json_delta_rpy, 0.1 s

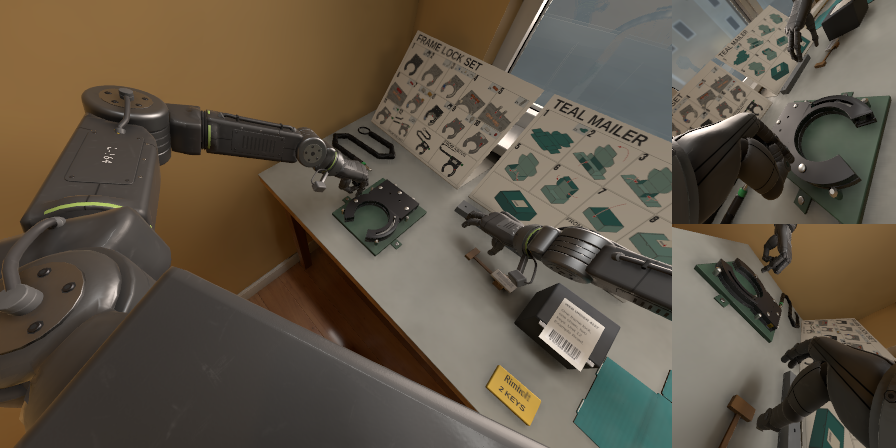R 521 -170 853, 27 1 -96, 57 80 17, 71, tips 12 -3 105, 20 81 105, 5 81 105, -8 34 56, -18 33 50. L 533 150 849, 7 -10 -99, -54 83 -12, 0, tips 17 -37 67, 15 -40 104, 5 -37 63, -8 -34 56, -19 -32 50. Base. Camera 117 28 1368, 49 22 -84, 40 -91 0

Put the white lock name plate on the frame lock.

{"right": {"position": {"x": -6.1, "y": -16.5, "z": -2.1}, "rotation": {"roll": -0.2, "pitch": 2.1, "yaw": 0.4}}}
